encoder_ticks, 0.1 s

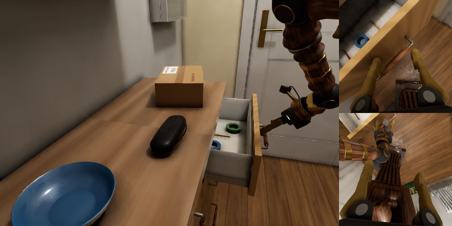R joints 131 11 74 102 128 77 -100, 364 13 409, 0 0 -100, 0 -100 0, 100. L joints 99 6 37 109 38 66 -38, 481 104 95, 65 14 -75, 20 -98 -1, 72. Torso joints 431. Camera 60 688 486, 81 -38 -45, -45 -89 -4
3535,2174,2886,3207,3499,2925,915,100,3172,2120,2470,3286,2483,2801,1614,72,431

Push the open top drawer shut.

3535,2173,2886,3206,3500,2926,915,100,3158,2128,2460,3209,2529,2823,1630,72,431
